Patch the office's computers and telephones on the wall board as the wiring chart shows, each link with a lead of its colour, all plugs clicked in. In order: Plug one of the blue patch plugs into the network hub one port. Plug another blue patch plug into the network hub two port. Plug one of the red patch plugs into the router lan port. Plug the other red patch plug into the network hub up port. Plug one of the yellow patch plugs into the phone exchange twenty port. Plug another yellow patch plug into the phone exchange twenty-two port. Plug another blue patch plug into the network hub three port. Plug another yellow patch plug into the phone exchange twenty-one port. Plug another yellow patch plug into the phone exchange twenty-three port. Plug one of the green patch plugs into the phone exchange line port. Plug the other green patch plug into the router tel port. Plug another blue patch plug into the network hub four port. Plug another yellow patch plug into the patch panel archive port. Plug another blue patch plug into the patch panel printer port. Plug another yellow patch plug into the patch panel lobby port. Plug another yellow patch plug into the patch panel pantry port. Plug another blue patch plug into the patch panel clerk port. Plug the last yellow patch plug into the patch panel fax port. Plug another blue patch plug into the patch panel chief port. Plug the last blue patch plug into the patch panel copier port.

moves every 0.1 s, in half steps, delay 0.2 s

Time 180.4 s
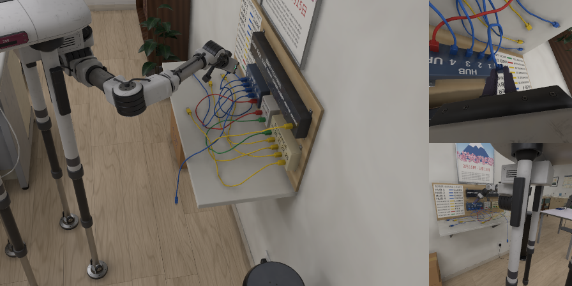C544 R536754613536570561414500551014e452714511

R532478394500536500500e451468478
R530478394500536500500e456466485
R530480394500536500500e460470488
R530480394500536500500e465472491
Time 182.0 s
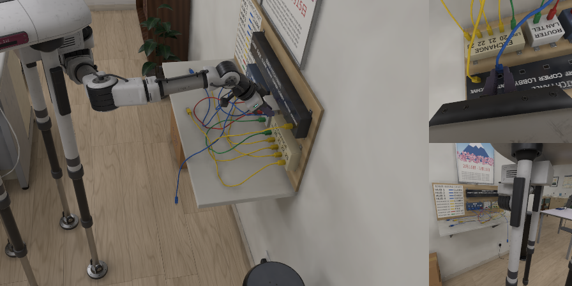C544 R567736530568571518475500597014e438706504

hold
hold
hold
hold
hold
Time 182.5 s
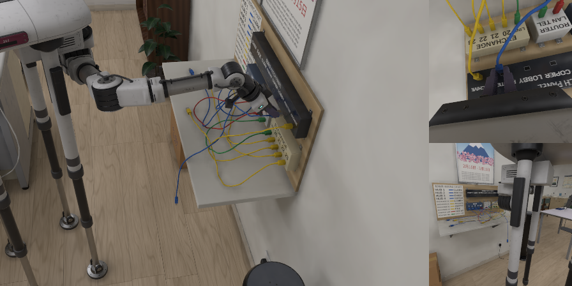C544 R570736529568571517475500597014e440707505

hold
R504500501502500500500
R507498504
R509498504500502498500
R509498504
R510498502500500500500
R510500502
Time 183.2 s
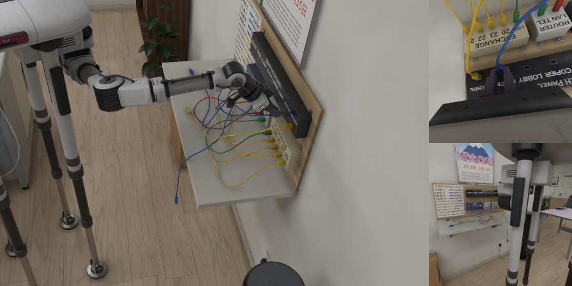C544 R571735529569571517476500597014e441707506

R510500502
R510500502
R512500502
R514500503
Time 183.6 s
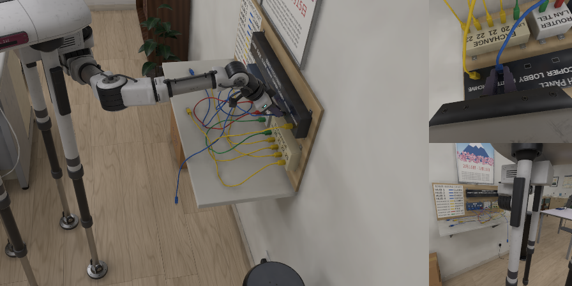C544 R573735530569571517476500597014e443707507

R514500503
R516500503
R518500504
R520500504
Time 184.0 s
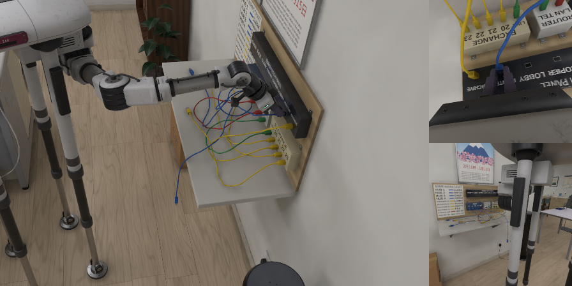C544 R574735530568571517476499597014e445708508

R518500504
hold
R512500502
R508500502
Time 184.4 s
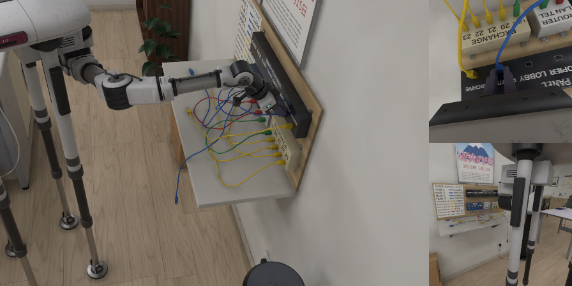C544 R576735530567572517476499597014e447708509

R504500501e493494496
R500500500
R498500500
hold
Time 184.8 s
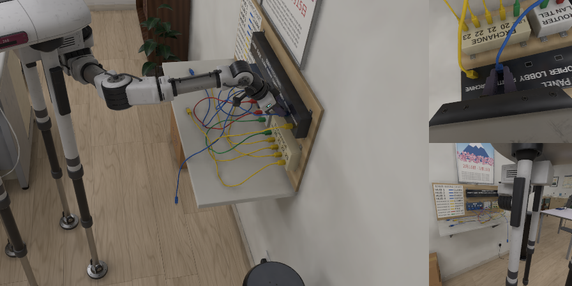C544 R576735530568571517476499597014e446707509

hold
R498500500500500500513
hold
hold
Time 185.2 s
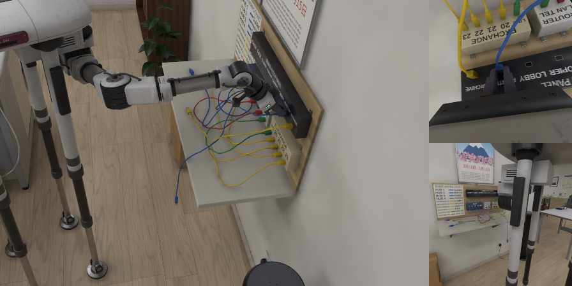C544 R576735530569570517476500597014e446707508

hold
hold
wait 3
R486486499
R471474504
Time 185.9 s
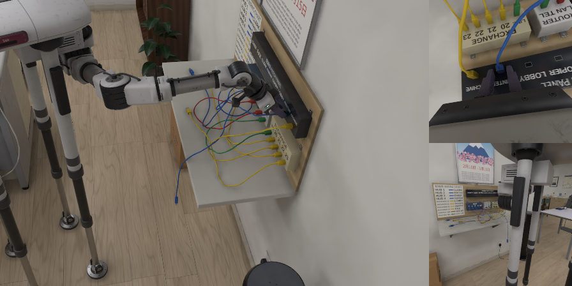C544 R575735530569570517476500597027e445707508

R460468526
R456474556e469466494
R460484584500494500500e476466499
R467494599500488500500e494472507
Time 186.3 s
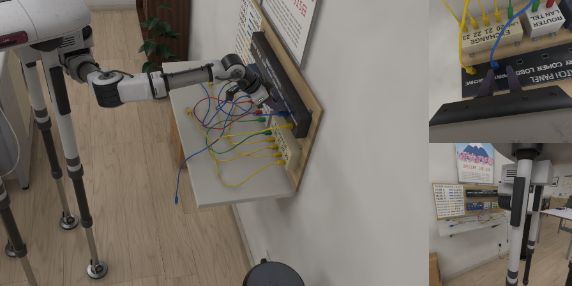C544 R569730534569570517476500597027e441704506

R474500607500482502500
R476502609500478502500
R476502609500474500500e518502510
R474504609500472500500e520502512
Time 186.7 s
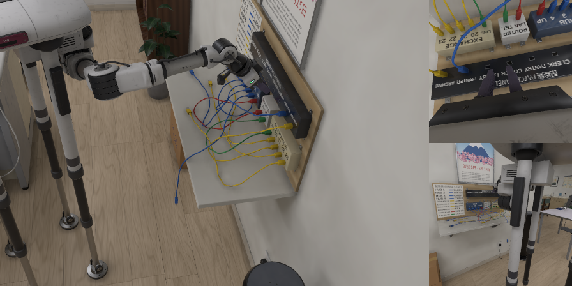C544 R562729556567571524467500594027e439698507

R473504611500470500500e526506513
R474504609500470500503e530512514
R474506609502468500500e533514517
R474510607502468500500e538518522
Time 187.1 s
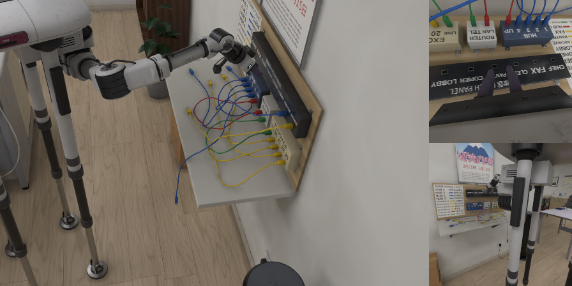C544 R556729580561571537448500585027e443699509

R474512607500468500500e542520525
R474516609500466500500e543522527
R472518607500466500500e547524532
R472524605500466500503e546528534
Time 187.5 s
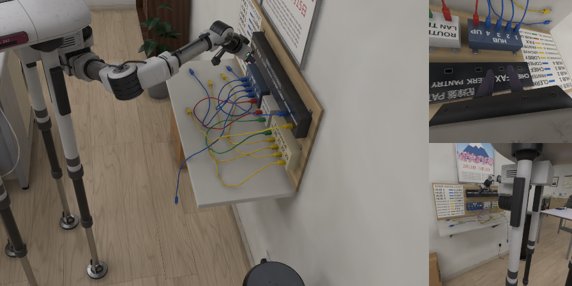C544 R550731603550571550429500571030e451702514

R475530603500466500500e547530538
R476536599500468500500e548534543
R474544595500468500500e548540545
R475554591500468500500e544544544
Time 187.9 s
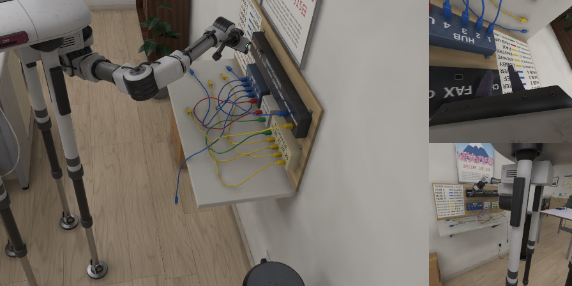C544 R544737626536571561414500550033e461708522

R477564583502470500500e542550545
R478574577502472500500e536552544
R482582568500472500500e532558543
R486586558500474498500e530564543
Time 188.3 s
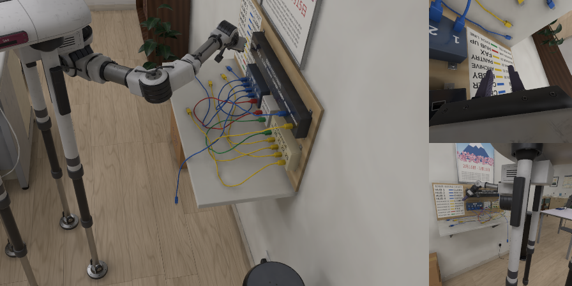C544 R539750645520571568404499529033e471717532

R488592551500476498500e523562539
R487596542500478500500e517564538
R493596535500486500500e512562533
R496588528500492500500e507548526
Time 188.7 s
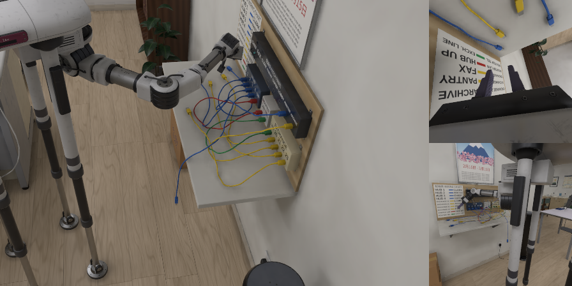C544 R535770657507571570400500510033e477730541

R498572518e503536517
R500552512e500526510
R501526506e499512504
R500508502
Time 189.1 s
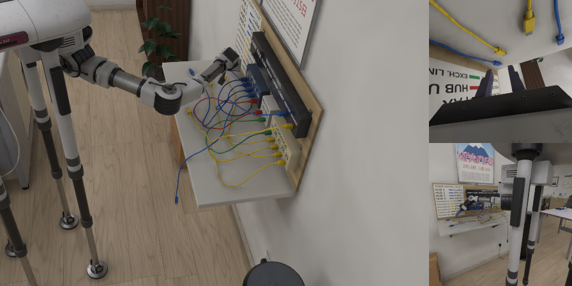C544 R534787663503571571400500504033e479741547

R500500500
hold
R500502500
R498510508500502500500
R497520514
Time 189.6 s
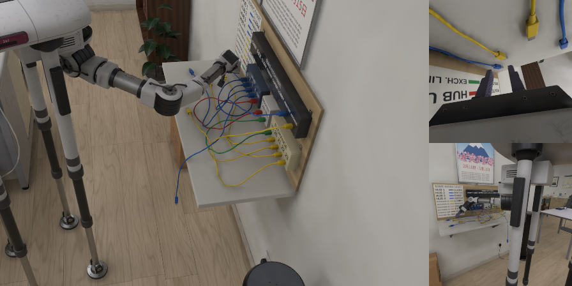C544 R534789663503571571400500504033e479743548

R497530516500502500500
R499534514
R498532508500502500500
R500524502
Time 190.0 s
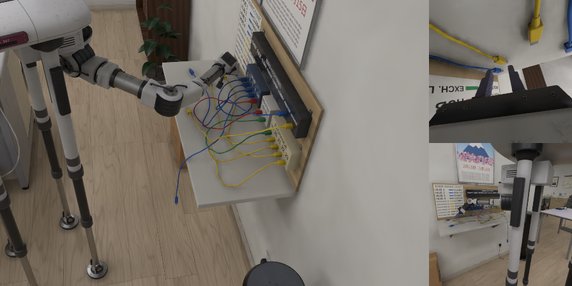C544 R533794666504571571400500505033e479745549

R500512500
hold
hold
R500500500500500500467
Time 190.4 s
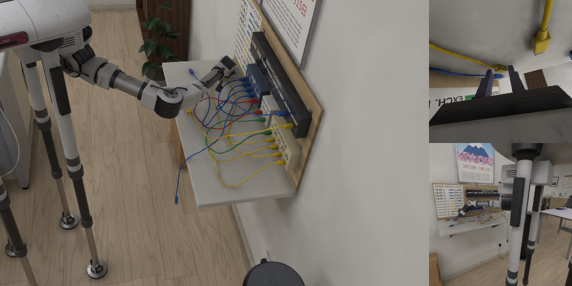C544 R533798667504571571400500506033e479748551

hold
hold
hold
hold
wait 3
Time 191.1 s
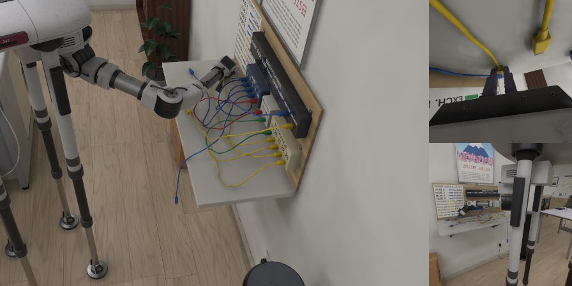C544 R533798667504571571400500506014e479748551

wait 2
R494480499e501482494
R491458494e501468486
R492436480500506500500e496458471
R495422466500512500500e490452459
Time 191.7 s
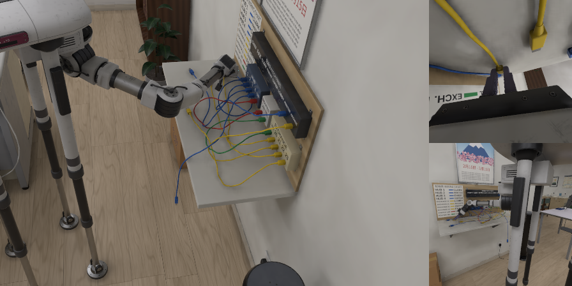C544 R533795667504571571400500506014e479747550

R502416449500518500500e482444447
R508420432500524502500e476438440
R514430419500528502500e467442434
R516438411500530500500e460446435
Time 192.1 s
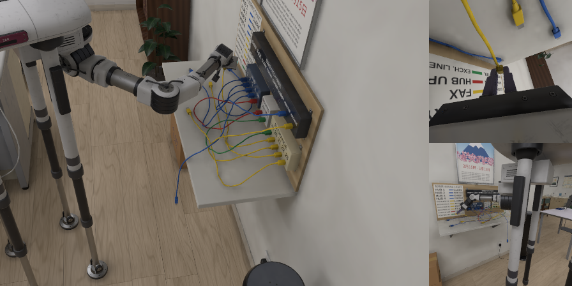C544 R533779658512571570401500517014e477736542

R519446406500532500500e454446435
R520454402500532500500
R522458400500534500500
R521460398500536500500e447456448
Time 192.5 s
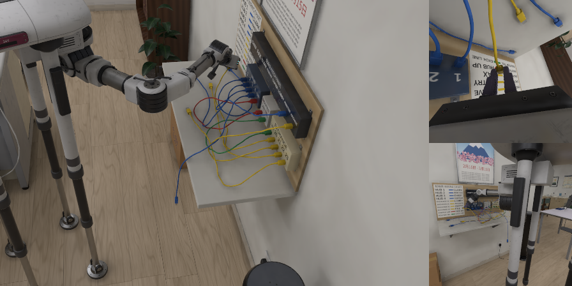C544 R537766638528571565408500540014e469723527

R521464396498536500500e446452454
R521466396500536502500e447456461
R522468394500536502500e446460464
R520468394500536500500e445460468
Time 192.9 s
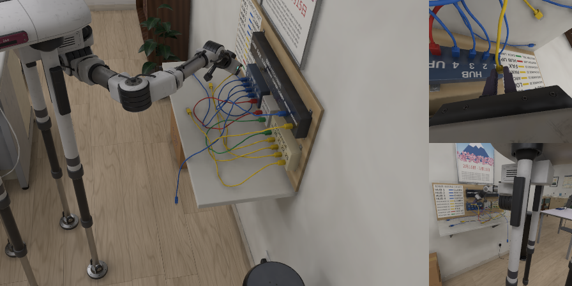C544 R541757616544571555422500562014e457714516

R520468394500536500500e448464473
R520468392500536500500e451468478
R520470392498534500500e455472481
R520470392498532500500e457474483
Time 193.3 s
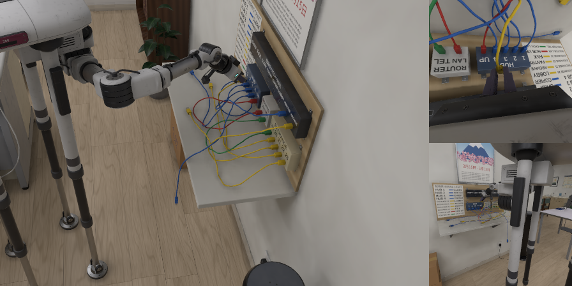C544 R546750593557571542442499581014e445706508

R520470392500530500500e462476488
R520468394500530500500e469500483
R522468394500528500500e479516483
R529468398500524500500
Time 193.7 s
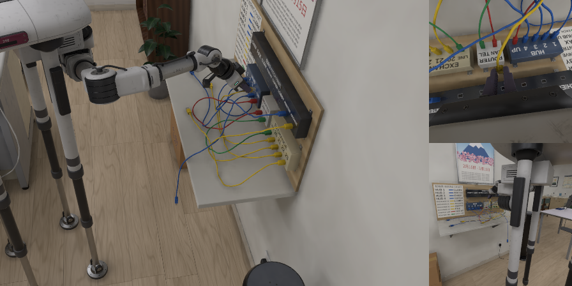C544 R550743569565571527462500593014e436700505

R540472412500514500500
R551476433
R550484457e528508512
R540490475
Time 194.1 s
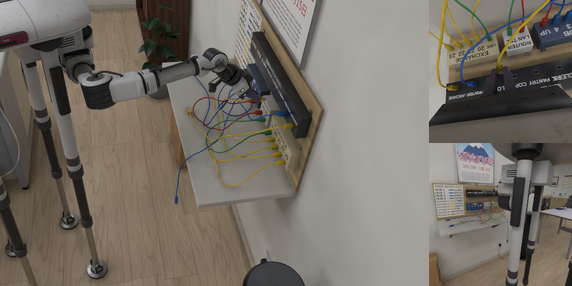C544 R558737549568571518476499597014e434704502

R520494490
R507500497
hold
hold
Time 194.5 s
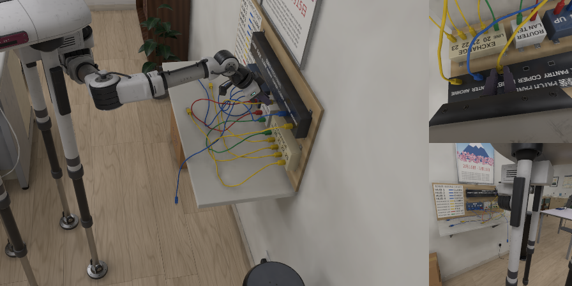C544 R565735544568571517476500597014e439705505

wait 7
R504498501
R510498502
R512500502
R510500500
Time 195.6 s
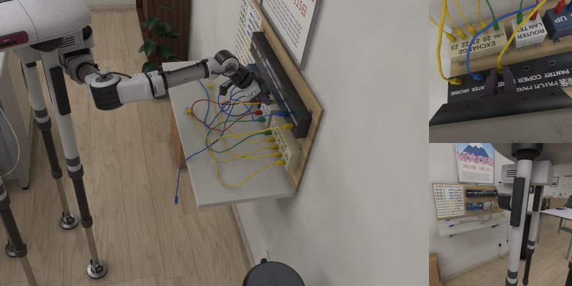C544 R565735544569571517476500597014e439705505

R510500502
R509500504
R512500502
R510500500
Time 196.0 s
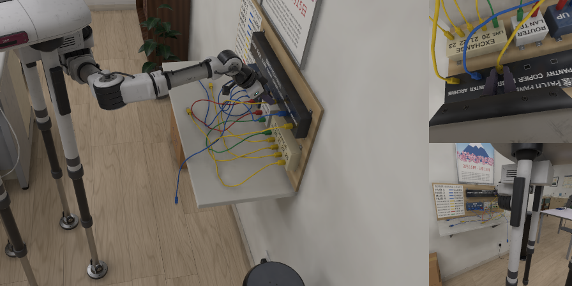C544 R568735545568571517476500597014e442706506

R512500502
R514500503
R516500503
R516500503
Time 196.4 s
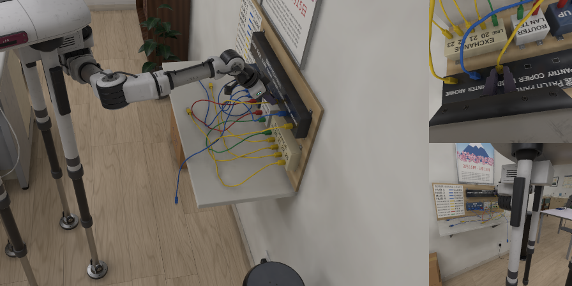C544 R569735545568571517476500597014e443706507

R520500504
R522500504
hold
hold
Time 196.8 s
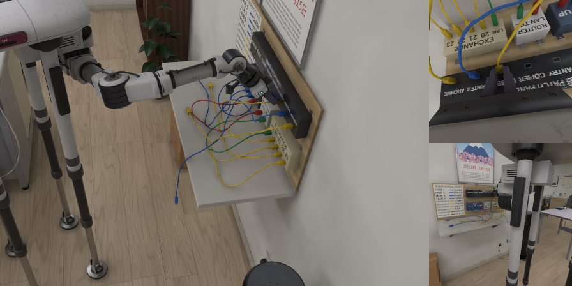C544 R571735545567572517476500597014e445706508

R510500502
R506500501
R500500500
R498500500
hold
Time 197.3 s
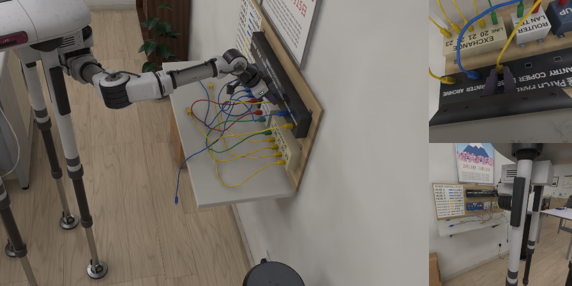C544 R571735546568572517476500597014e445706508

R498498500
Re496490501
hold
hold
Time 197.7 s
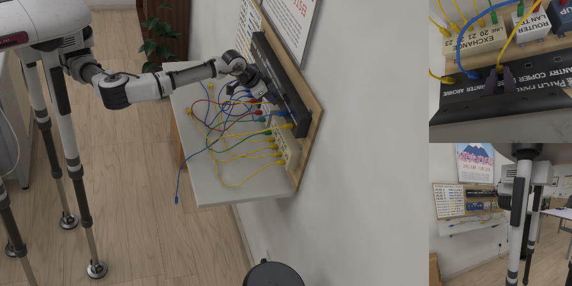C544 R571735546569571517476500597014e445707508

R496498499500500500513
hold
hold
hold
hold
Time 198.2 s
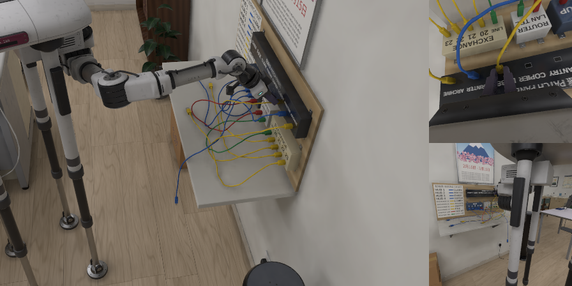C544 R571735546569571517476500597014e444705508

hold
hold
hold
R488488500
R471476502
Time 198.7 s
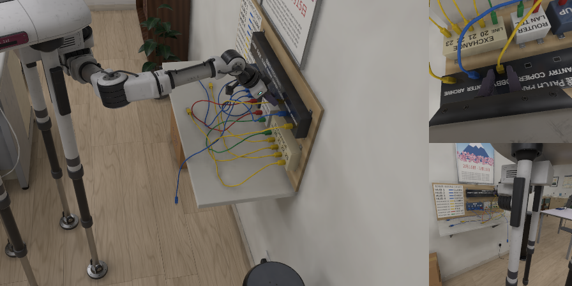C544 R570735545569571517476500597027e444705508

R455470521
R448474546498498500500
R450484575498490500500e480474498
R454496593500480502500e493484503
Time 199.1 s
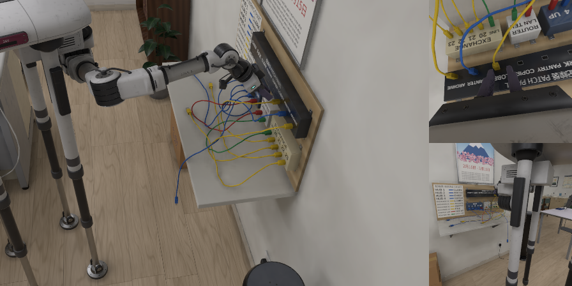C544 R563730548569570517476500597027e440703506

R459502602502472502500e505500503
R461504602500468500500e512510502
R459504602500464500500e516518501
R460506598500462500500e522522504
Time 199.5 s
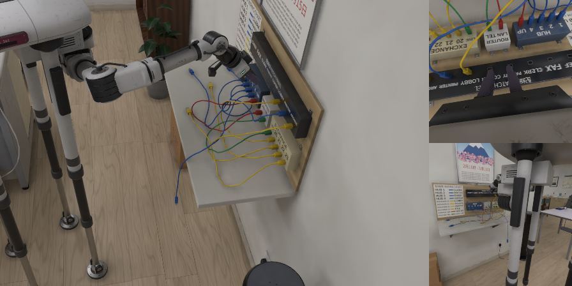C544 R553729568565571527461500592027e437699506

R462508594500462500500e525522507
R463510590500462502500e531526510
R464512588500462502500e533530511
R464518587502464500500e534532513
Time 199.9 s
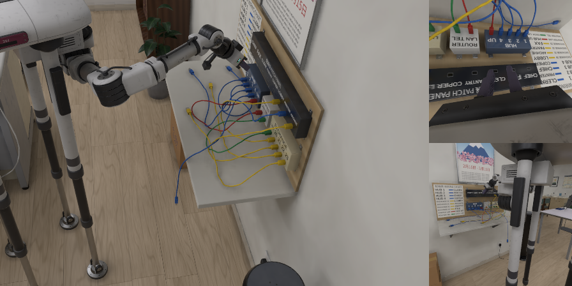C544 R545730589555571544437501578027e442703507

R465524583502464500500e536532515
R466526579500462500500e535532517
R466532577500462500500
R466540575500464500500
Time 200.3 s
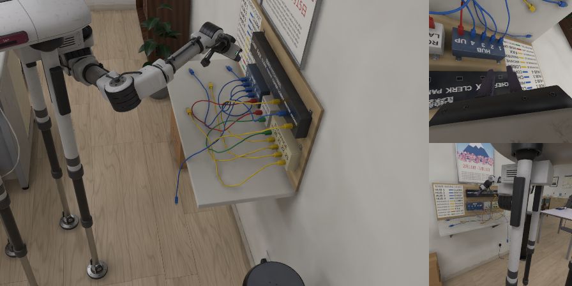C544 R537735608541571558418500558027e449710510

R467548571500464500500
R468556565500462500500e536548526
R471564559500462500500e533550527
R475572554500464500500e534558532
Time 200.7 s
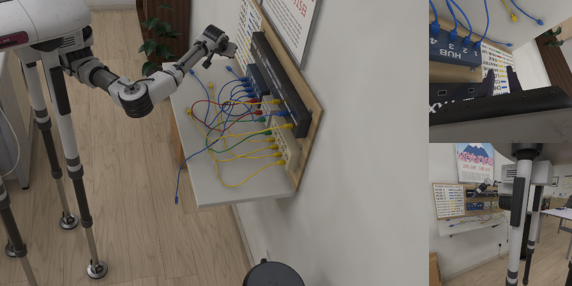C544 R529744624524571566406500533027e458719515

R476582548500464502500e530564533
R479588545502464500500e529562537
R480594539500466500500e523564535
R483596533500470500500e521560537
